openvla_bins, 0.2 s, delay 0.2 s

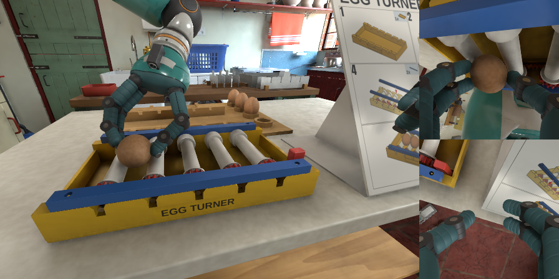R 214 -30 177, -9 67 74, 81 -38 45, 32, tips 0 -25 145, 12 24 147, -12 24 146. L -100 3 244, -22 94 -28, 98 20 -7, 37, tips 0 28 146, 12 -27 147, -12 -25 146. Base. Head 22 25. Camera 170, 0 -91 -42

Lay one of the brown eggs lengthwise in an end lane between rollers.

128 128 128 128 128 128 65 128 128 128 128 128 128 128 128 128 128 128 128 128 128 128 44 128 128 128 128 128 128 128 128 128 128 128 128 128 128
